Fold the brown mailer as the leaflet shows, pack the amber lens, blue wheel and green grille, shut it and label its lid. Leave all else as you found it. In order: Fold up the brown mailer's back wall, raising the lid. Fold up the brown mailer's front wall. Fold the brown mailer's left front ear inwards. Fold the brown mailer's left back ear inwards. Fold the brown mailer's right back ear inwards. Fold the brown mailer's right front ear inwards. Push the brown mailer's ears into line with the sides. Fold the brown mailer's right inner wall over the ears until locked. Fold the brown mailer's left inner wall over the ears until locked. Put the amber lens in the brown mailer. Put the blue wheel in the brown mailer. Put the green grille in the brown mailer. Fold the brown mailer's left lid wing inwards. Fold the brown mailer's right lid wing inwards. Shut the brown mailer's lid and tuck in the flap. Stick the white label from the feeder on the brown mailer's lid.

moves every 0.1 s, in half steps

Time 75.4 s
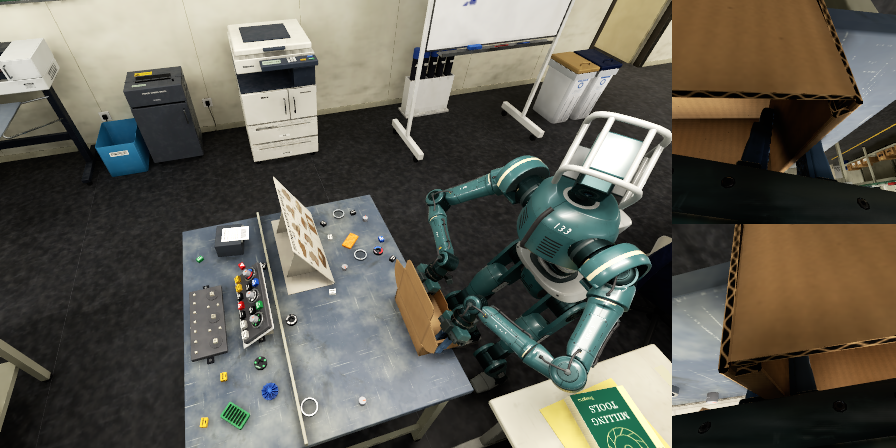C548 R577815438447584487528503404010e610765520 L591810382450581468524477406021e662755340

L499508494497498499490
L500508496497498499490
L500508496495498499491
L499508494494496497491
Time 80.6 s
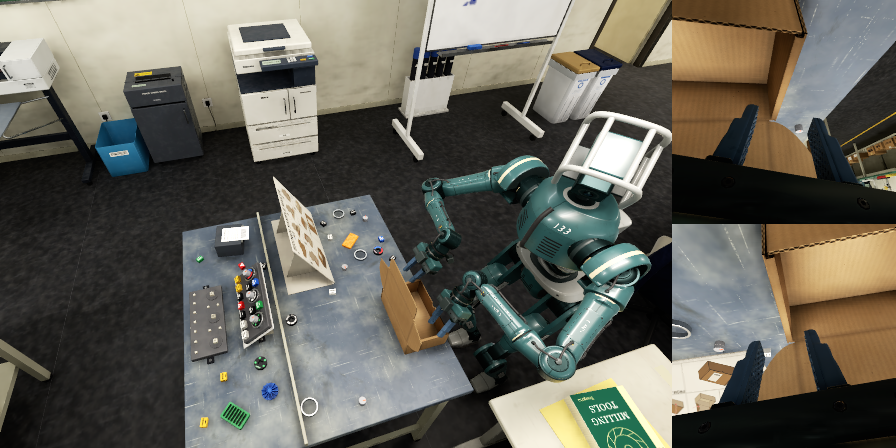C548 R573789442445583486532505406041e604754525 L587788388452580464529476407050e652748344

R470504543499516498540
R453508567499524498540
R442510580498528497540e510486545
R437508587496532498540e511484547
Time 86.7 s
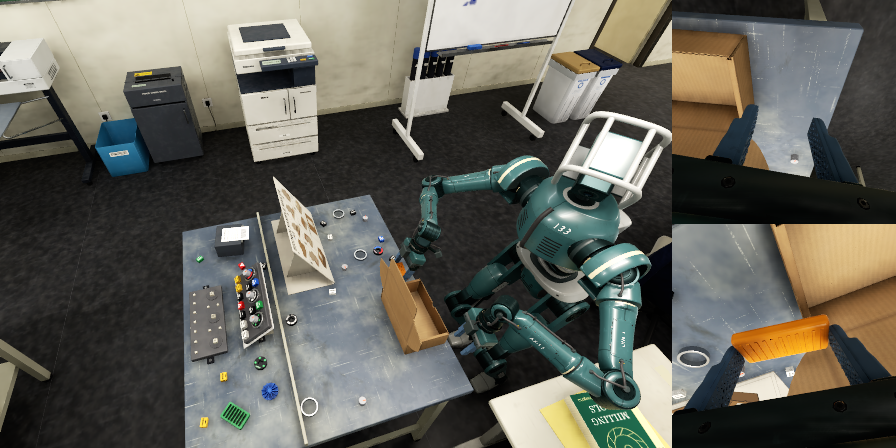C548 R567791446463592486519493402083e603753525 L603780372466594496512500401050e677740325

R564502407507486500500
R562504411510488501500
R550502427507490500500
R535500449505494501500
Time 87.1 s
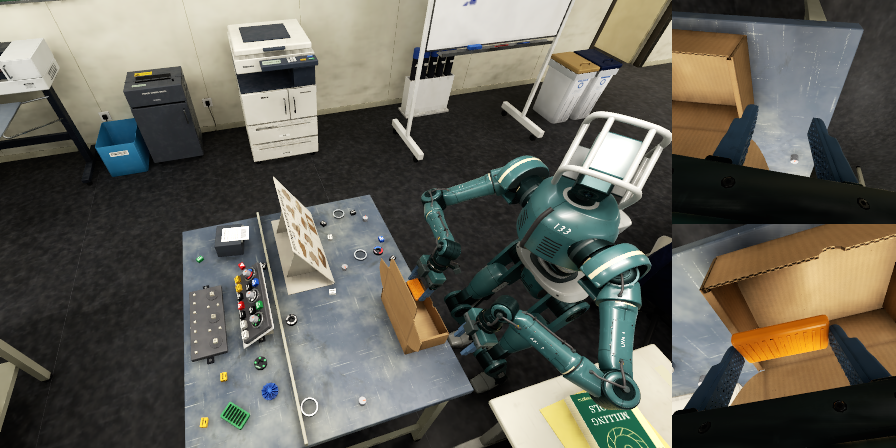C548 R579791428464593489528499404083e601755508 L603780372466594496512500401050e677740325

R518500476
R507502492
hold
hold
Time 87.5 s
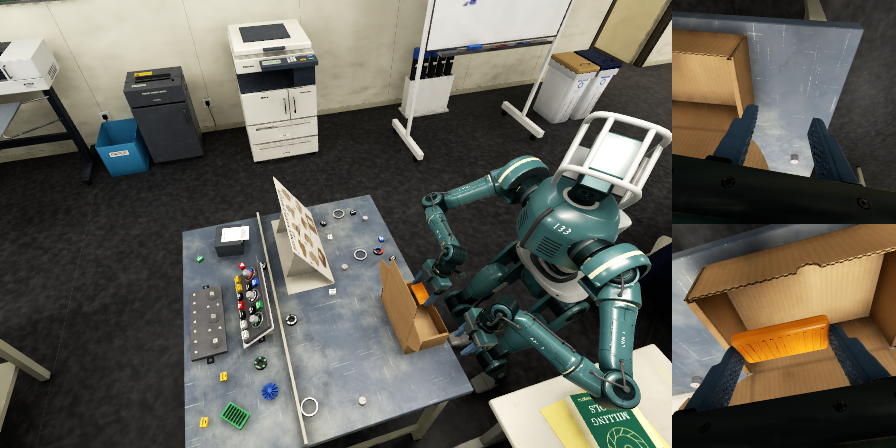C548 R582791424464593489529500404083e601755504 L603780372466594496512500401050e677740325

R500520500
R497542499e505510504
R496558500
R493562500
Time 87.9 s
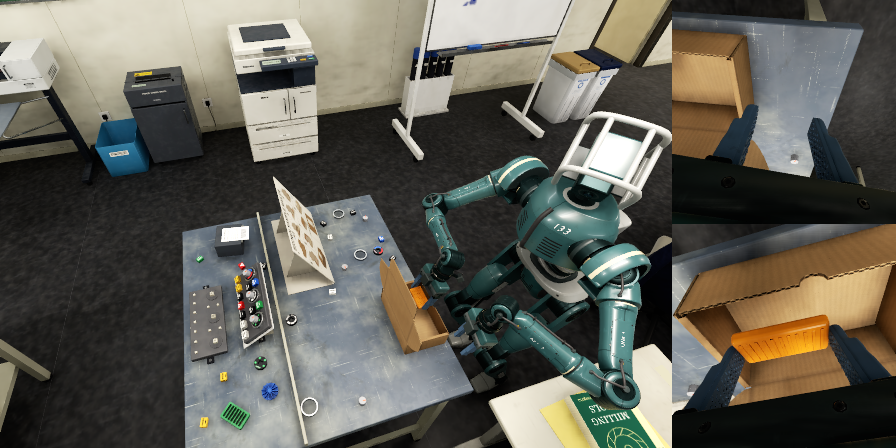C548 R581799424464593489529500404083e602757505 L603780372466594496512500401050e677740325

R490564499
R489562497
R491552496
R492542498
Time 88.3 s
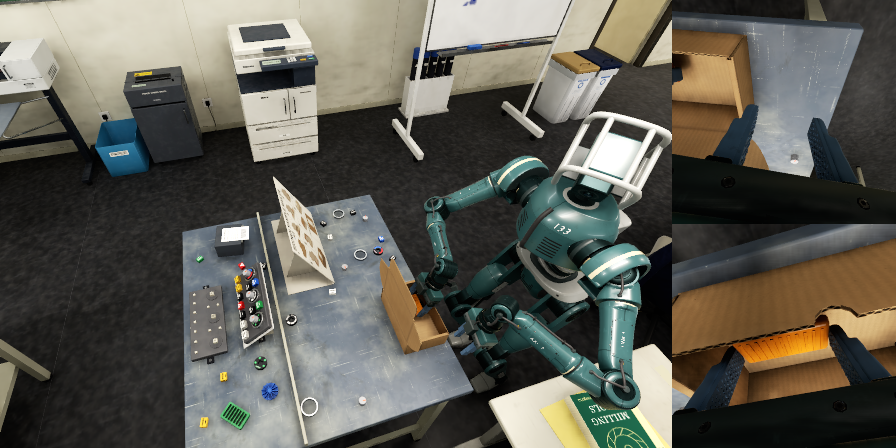C548 R579811424464593489528500404083e605762505 L603780372466594496512500401050e677740325

R495534499
R495526499500500500511
R497514499
hold
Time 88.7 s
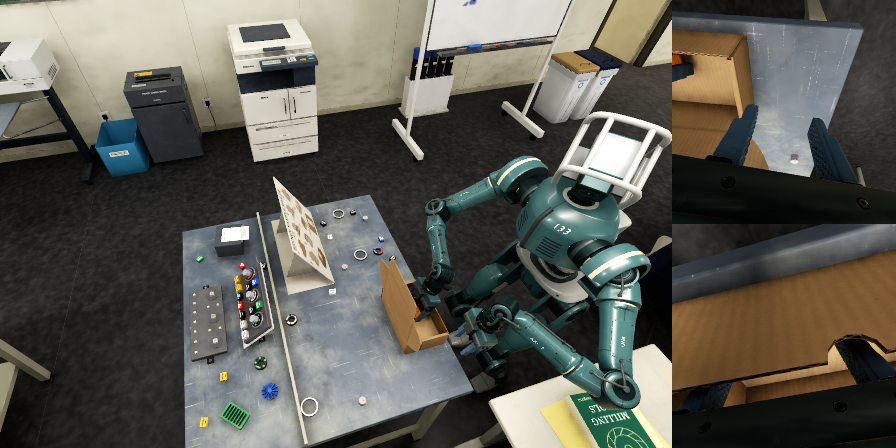C548 R578817423464593489529500404094e607764504 L603780372466594496512500401050e677740325

hold
R500500500
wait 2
R503476501 L511486503e504488495
R508450502 L524470505e510478490
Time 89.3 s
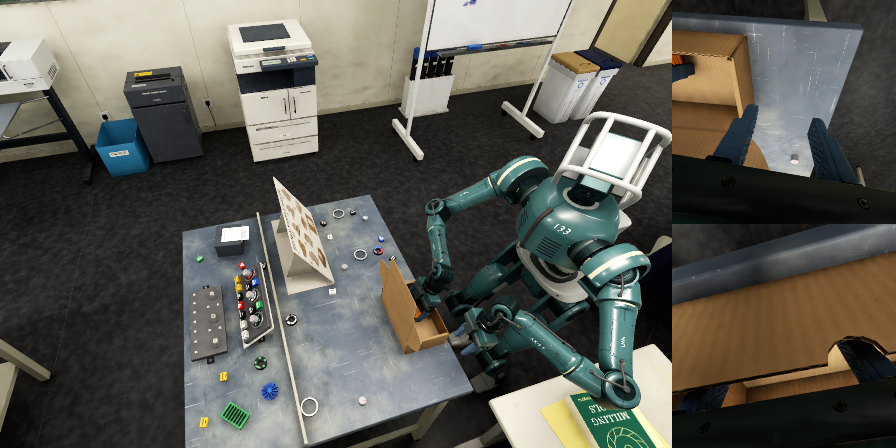C548 R579816423464593489529500404094e606763504 L603779372466594496512500401050e677739324

R514422504e481470504 L536454507e515478489
R517410506e479466503 L540450509e515480489
R519404512502496499500e478464510 L535456508
R522412526502488496500 L525470507
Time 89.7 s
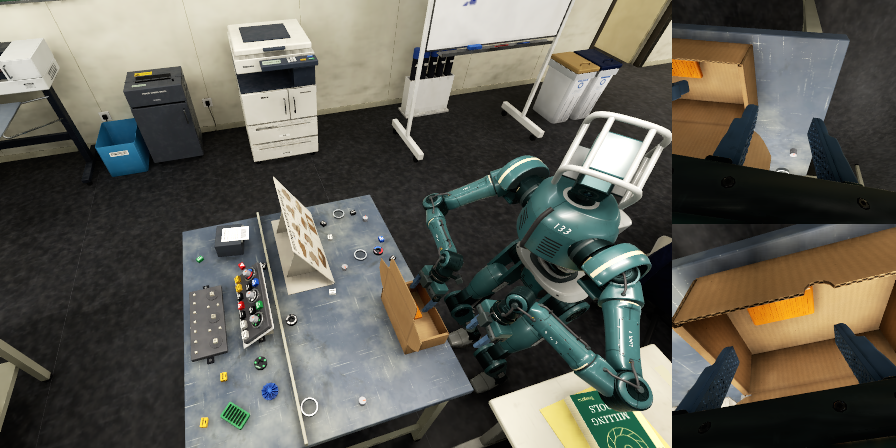C548 R582798425464593489530500404094e602757506 L611770374466594496512500401050e680734322

R535434549504478495500 L514484504
R552460569505468493500
R560476579505462493500
R562480582505460493500
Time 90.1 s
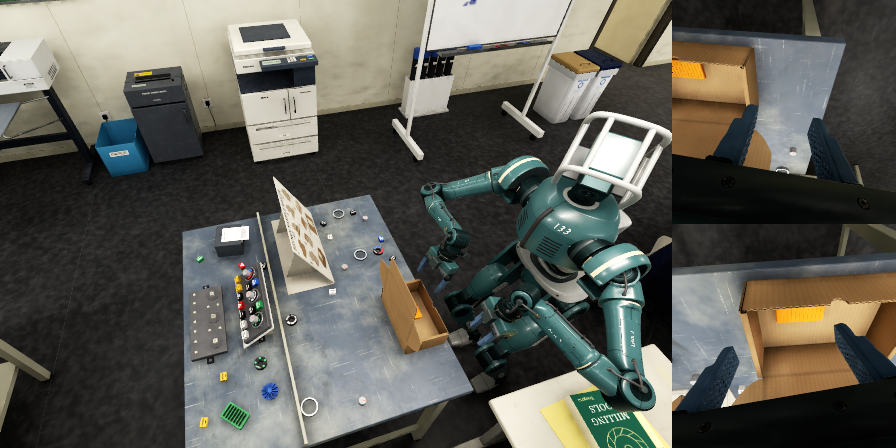C548 R591787438471594484549501413094e602753519 L613768374466594496512500401050e680734322

R561480580507462492500
R556480576507464492500
R544484560505472493500
R534490543503480494500
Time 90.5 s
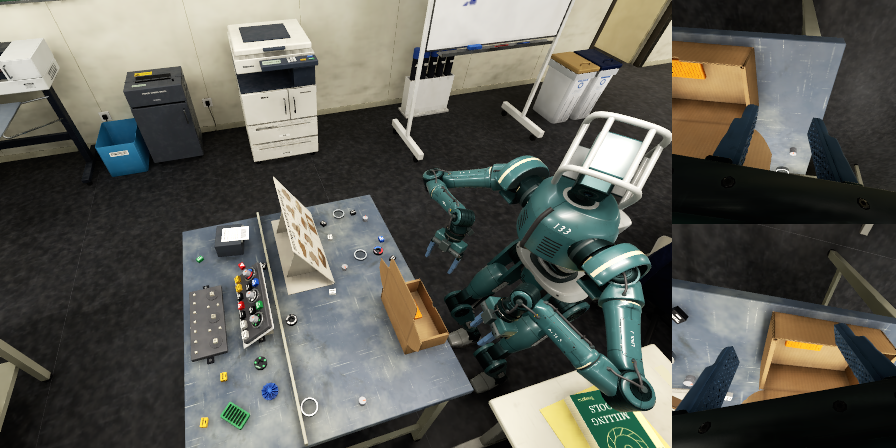C548 R603782453480596482569501428094e606749536 L613768374466594496512500401050e680734322

R518496522502490496500
hold
hold
hold
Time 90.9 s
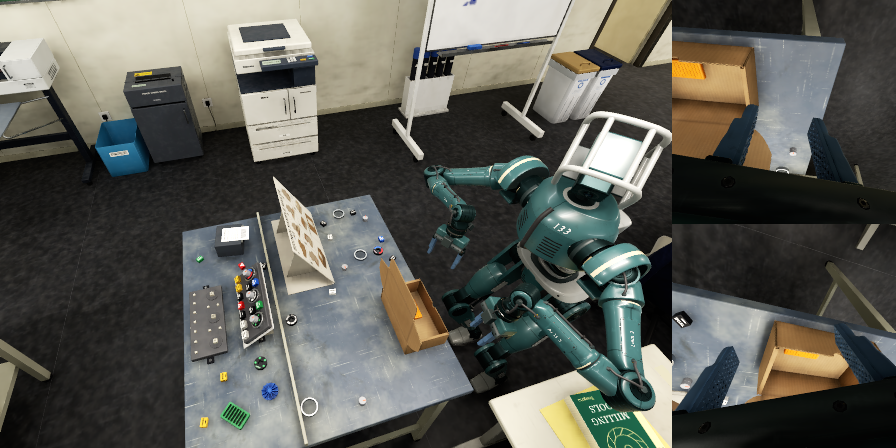C548 R605782456482597482572500431094e607748539 L613768374466594496512500401050e680734322

B500499498
B502496493
R500500500 B503492485
B505487477
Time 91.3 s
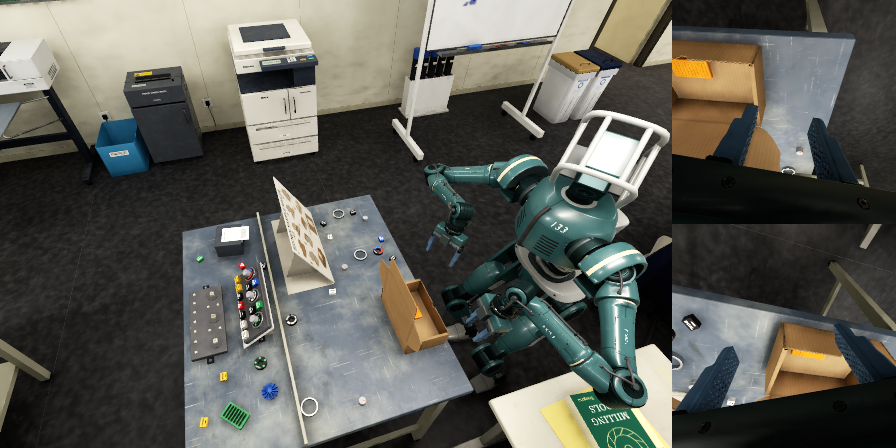C548 R604782461481597482570501429094e607748542 L609768379466594497509500400050e676734324

B507482469
B508478462
B509475455
B510472448
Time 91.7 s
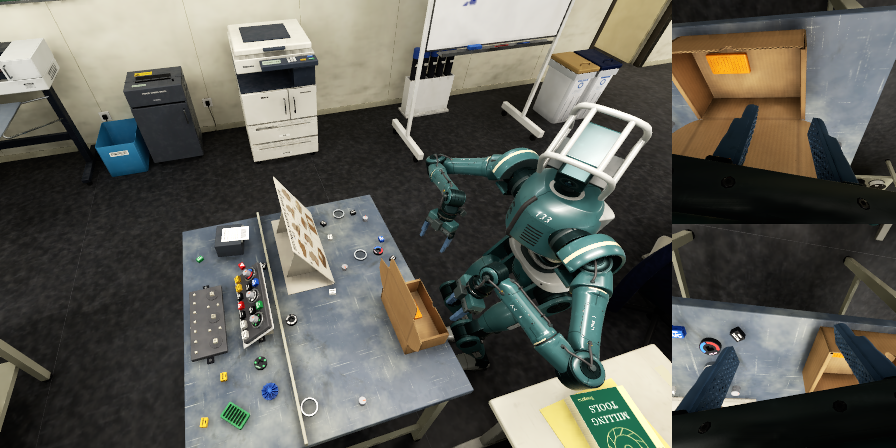C548 R599782480479597485561501421094e612748558 L595768398466594501497500400050e657734334

B511468443
B512465439
B513463435
B513462432
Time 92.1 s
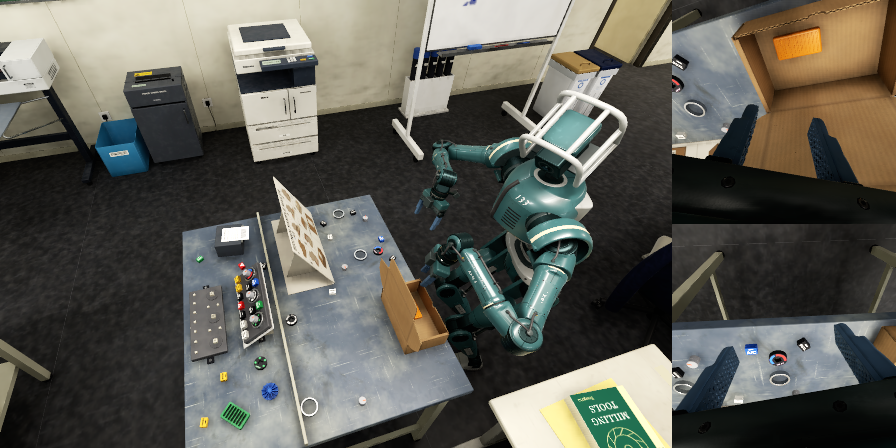C548 R597782511477597489546500411094e623748585 L578768431467594507479500402050e628734356

B513461430
B513460429
B513460429
B513461430
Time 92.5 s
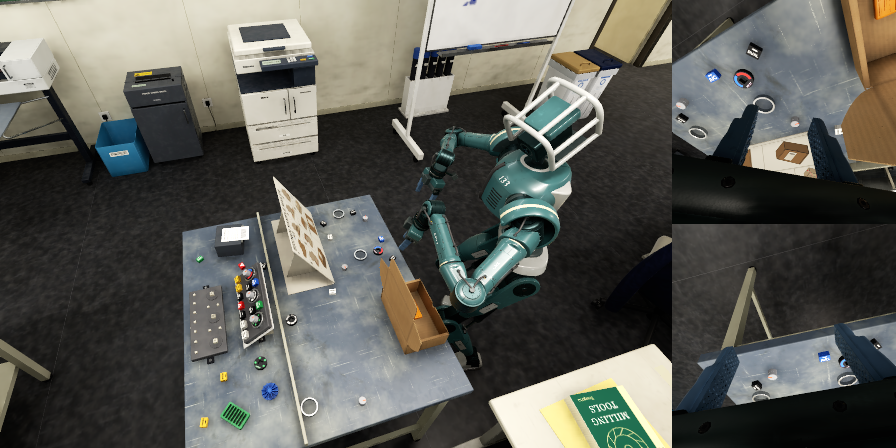C548 R601782546475597494526500404094e643748612 L566768471469594514459500409050e600734388

B513462431
B513463434
B512465438
B511468443
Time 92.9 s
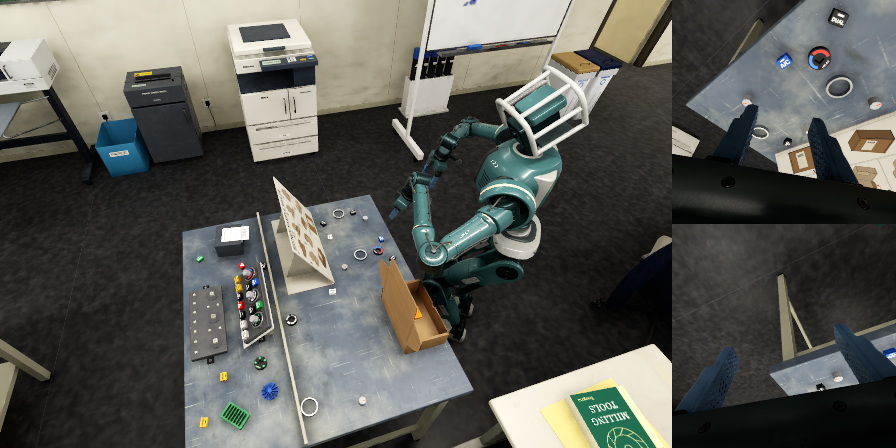C548 R612782576474597498508500400094e665748634 L563768510472594519443500418050e580734422

B510471448
B509474454
B508478460
B507482467
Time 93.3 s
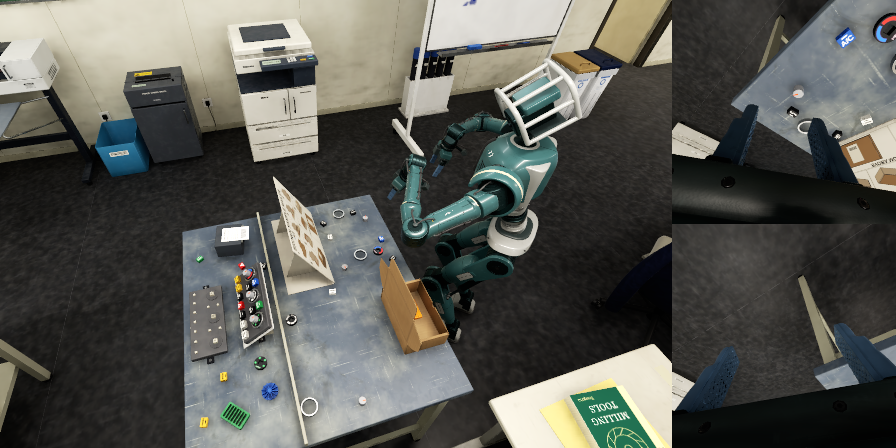C548 R622782595474597502494500400094e684748646 L565768536475594523432499426050e570734448

B505487475
B503491484
B502495492
B502498498
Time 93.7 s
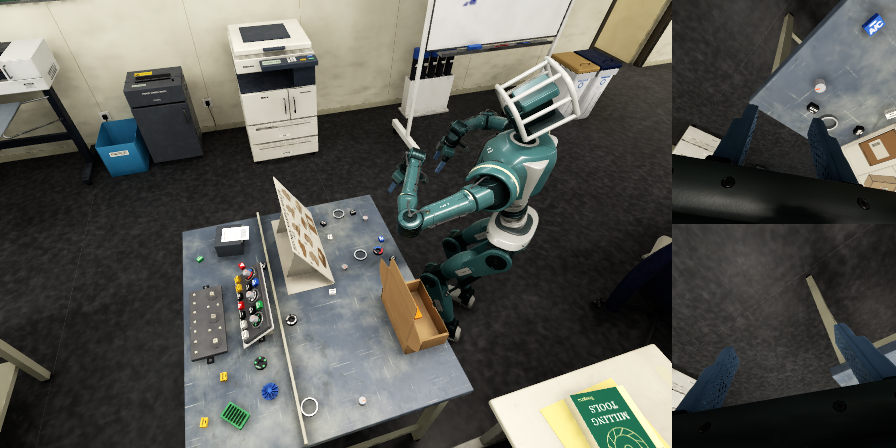C548 R626782601474597503490500400094e692748650 L567768544476594524429500429050e567734459

B505498502
B509495504
B514491505
B519487506
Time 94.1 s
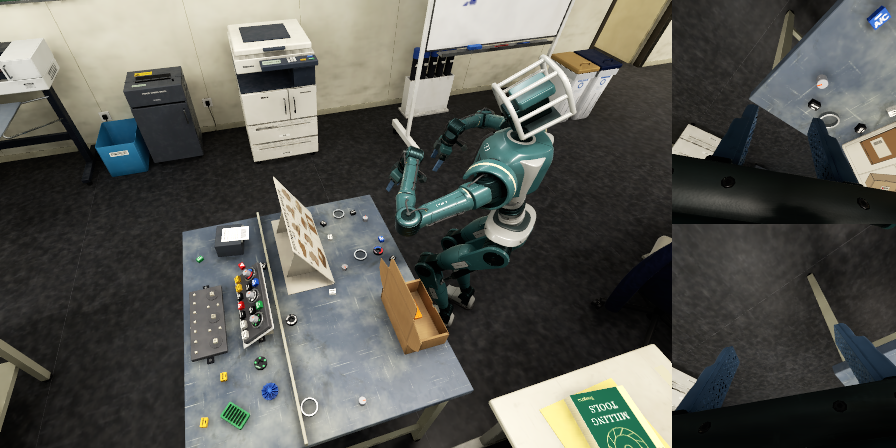C548 R623782605474597503491501400094e689748654 L564768547475594524430500428050e566734461

B524484508
B528482510
B533480511
B537478512
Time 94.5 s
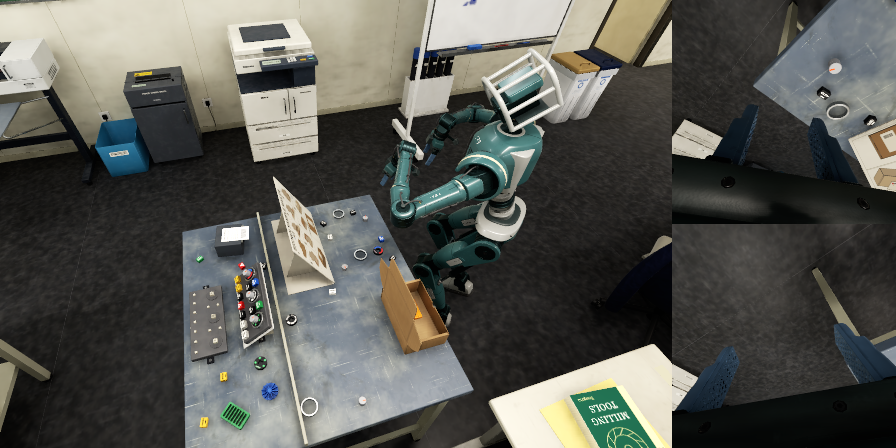C548 R615782617474597502494501400094e680748667 L558768557475594523432500426050e562734471

B540475514
B543473515
B547471517
B551469518
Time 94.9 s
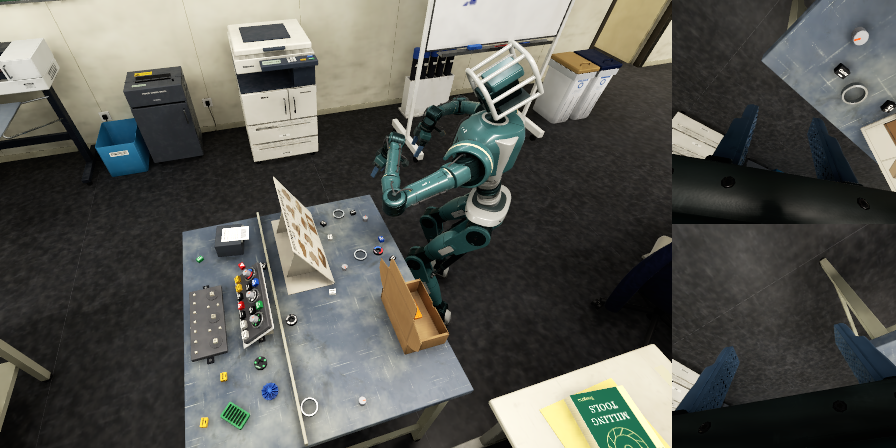C548 R602782634474597501499501400094e665748686 L548768572474594522436500423050e556734485

B554467519
B556465519
B558464520
B560463521
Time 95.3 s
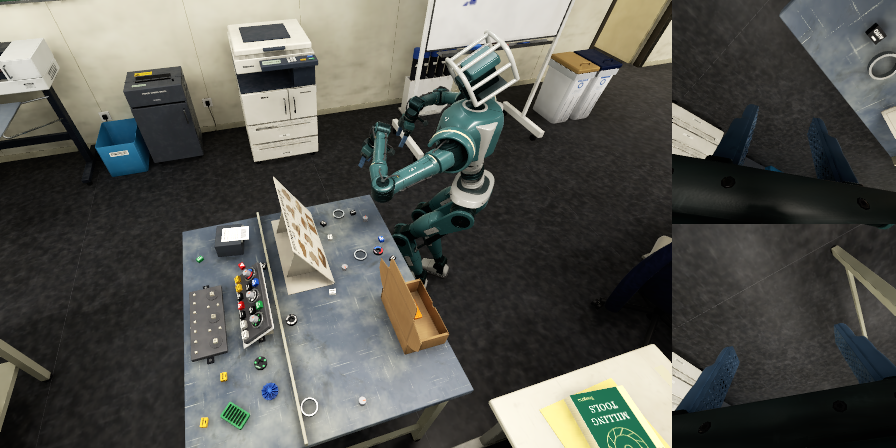C548 R584782655474597499505500400094e645748710 L534768590472594520440500420050e547734504

B562462521
B563461522
B564461522
B565461523
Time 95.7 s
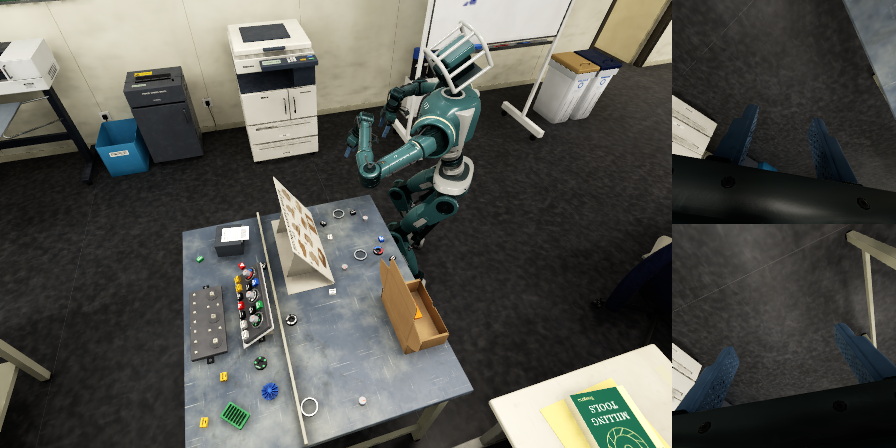C548 R563782677474597498511500401094e620748736 L517768609471594518446500416050e536734523

B565461522
B564461522
B564461522
B563461522
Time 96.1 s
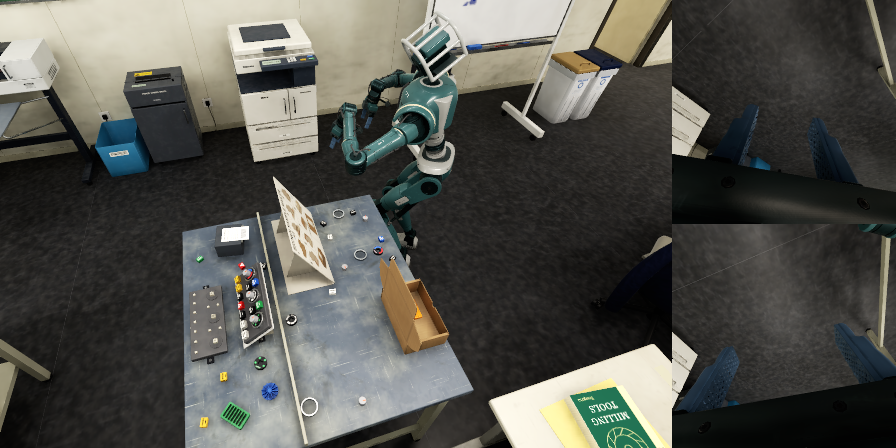C548 R540782698475597496518500402094e593748761 L498768627470594516451500413050e523734543

B562462522
B560463521
B558464520
B556466519
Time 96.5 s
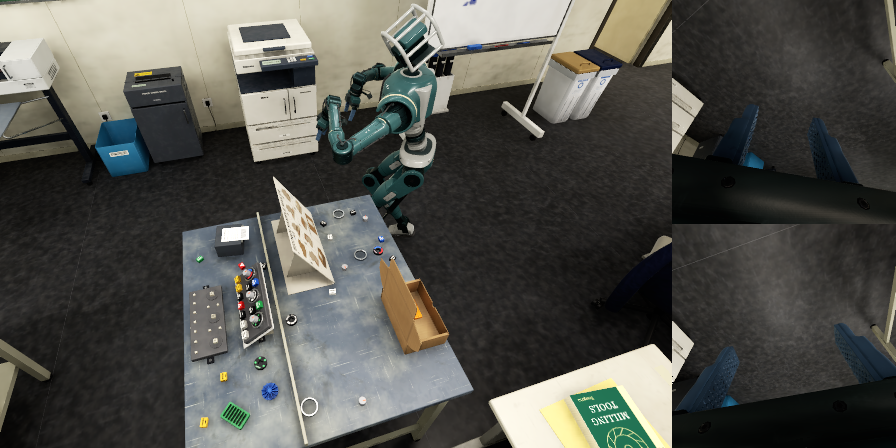C548 R518782716475597494524500403094e566748782 L480768643469594514457500410050e510734561

B553467519
B550469518
B547471516
B544473515
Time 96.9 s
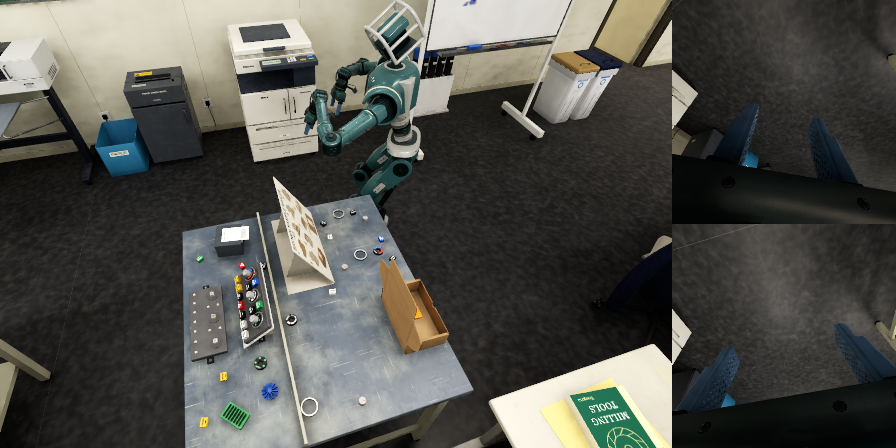C548 R498782730475597493529500404094e543748799 L465768655468594513461500408050e498734575

B540475514
B536478513
B532480511
B528483509
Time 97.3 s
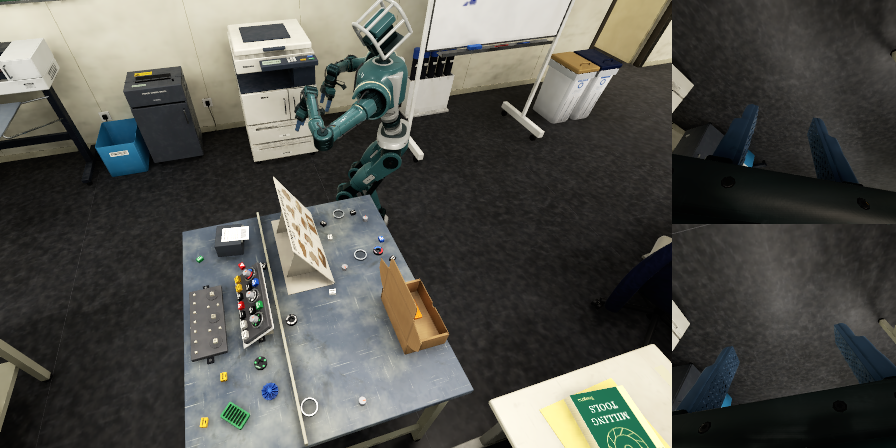C548 R484782739476597492532500405094e525748810 L453768663468594512465500406050e489734585

B523485508
B518488507
B514491505
B510494503
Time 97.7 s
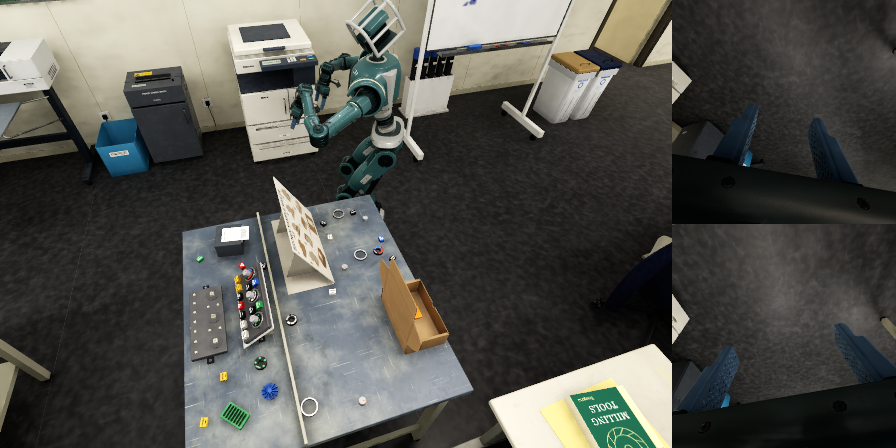C548 R477782744476597492534500406094e515748816 L447768667468594511466500406050e484734590

hold
B503500501
B507503502
B515506503
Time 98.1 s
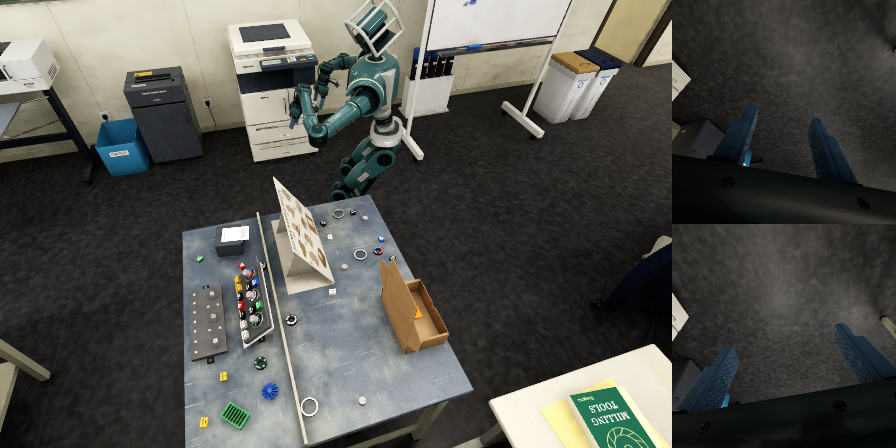C548 R474782743475597492534500406094e513748817 L445768666467594511467500406050e483734590

B523508504
B530510505
B537513507
B543516508
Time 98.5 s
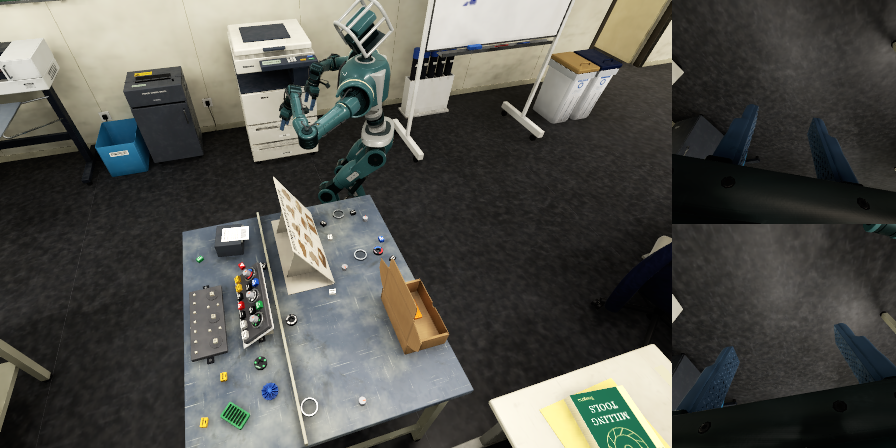C548 R459782740476597491536500407094e499748814 L432768662467594510468500405050e472734587

B549518509
B553519510
B557521511
B561523511
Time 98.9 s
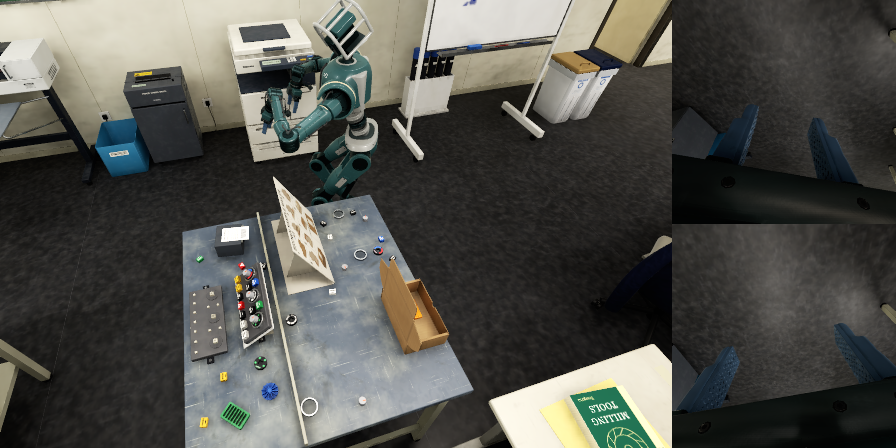C548 R434782732476597490539500408094e472748807 L409768654467594509471500404050e452734580

B565524512
B567525512
B568525513
B569525513
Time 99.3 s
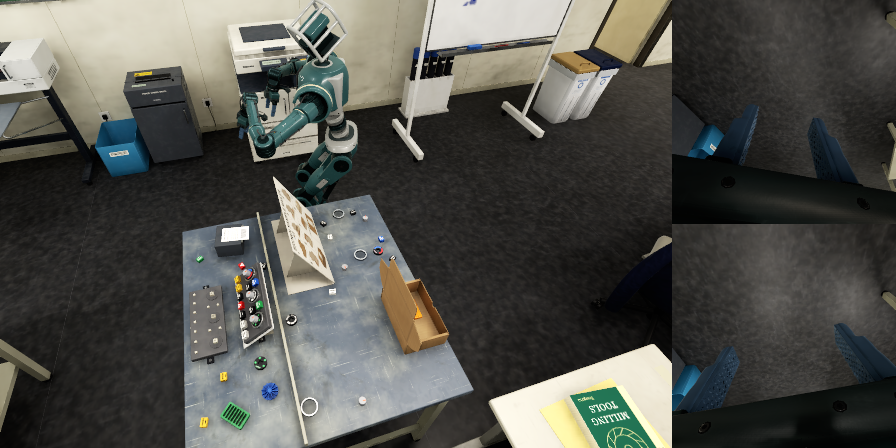C548 R403782721477597490542500409094e439748798 L381768642467594508475500403050e427734570

B569525513
B568525513
B567525512
B564524512
